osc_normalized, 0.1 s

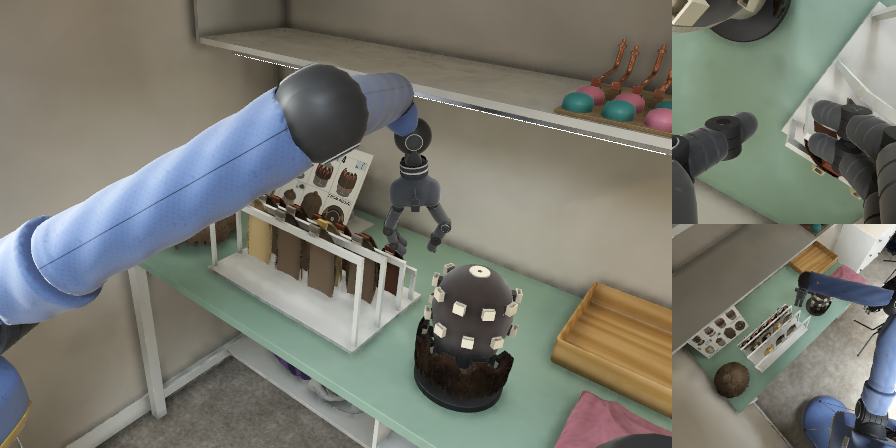R 579 -883 249, 6 -15 -99, 6 99 -15, 44, tips 0 -34 177, 15 33 178, -15 33 178. Base. Camera -482 -799 850, 88 9 -47, 12 -99 5

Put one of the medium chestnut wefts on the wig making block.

[0.084, 0.041, -0.008, 0.025, -0.062, -0.174, 0.41, 0.000, 0.000, 0.000, 0.000, 0.000, 0.000, 0.000, 0.000, 0.000, 0.000, 0.000, 0.000]
